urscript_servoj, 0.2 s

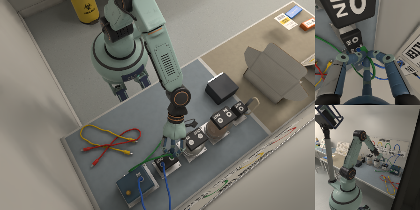R joints 1 20 111 103 -25 -73, 561 -112 166, 51 -42 -75, 58 -48 66, 6, tips 0 -12 145, 9 3 146, -11 4 146. Torso joints 243. Base. Camera 670 -241 991, -35 22 -91, 56 83 -2
servoj([0.0148, 0.3449, 1.9336, 1.7975, -0.4334, -1.2738])
rq_move(244)
set_thumb([0.000, -0.012, 0.145])
set_index([0.009, 0.003, 0.146])
set_middle([-0.011, 0.004, 0.146])
set_torso([0.243])
set_base([0.000, 0.000, 0.0000])

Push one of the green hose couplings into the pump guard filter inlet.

rq_move(255)
set_thumb([0.000, -0.011, 0.144])
set_index([0.002, 0.001, 0.143])
set_middle([-0.005, 0.003, 0.143])
